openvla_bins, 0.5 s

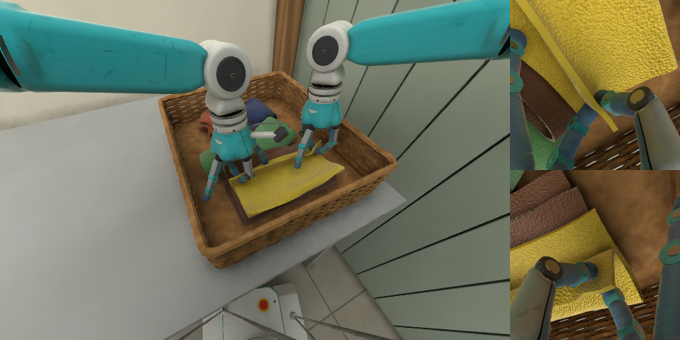R 151 -52 453, 9 74 66, 71 42 -57, 0, tips 0 -6 119, 83 0 119, 0 7 120, -75 0 122. L -34 16 401, 7 74 67, 65 47 -59, 0, tips 0 8 121, 75 0 122, 0 -4 119, -83 0 119. Base. Head -9 51. Camera 390, 0 -62 -78

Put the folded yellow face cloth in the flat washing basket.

124 128 139 128 130 130 0 128 128 128 128 128 128 128 128 128 128 128 128 124 127 139 127 126 125 0 128 128 128 128 128 128 128 128 128 128 128 128 128 128 128 128 128
